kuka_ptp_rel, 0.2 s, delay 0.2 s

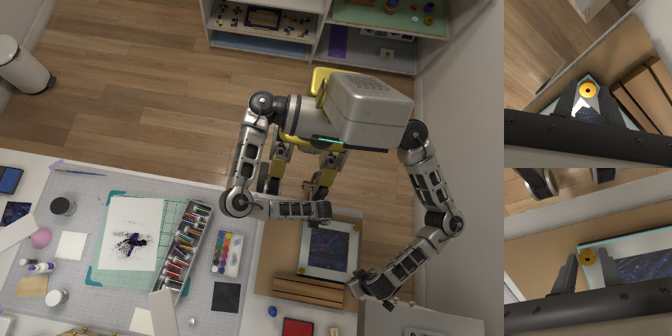R joints 87 8 -111 109 80 -71 103, 303 24 46, 0 0 -100, 0 100 0, 33. L joints 64 40 -73 85 70 -87 -101, 495 219 46, 1 0 -100, 60 -80 0, 33. Torso joints 380. Base. Camera 485 -182 1145, -30 -4 -95, -19 98 1

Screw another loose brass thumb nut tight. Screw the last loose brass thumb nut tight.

R: PTP_REL {A1 0.05, A2 -0.34, A3 -0.94, A4 -0.63, A5 0.40, A6 1.04, A7 -25.17}
L: PTP_REL {A1 -2.16, A2 -0.77, A3 2.58, A4 -0.52, A5 -1.92, A6 -0.91, A7 23.79}
SET_torso({t1 4.5})
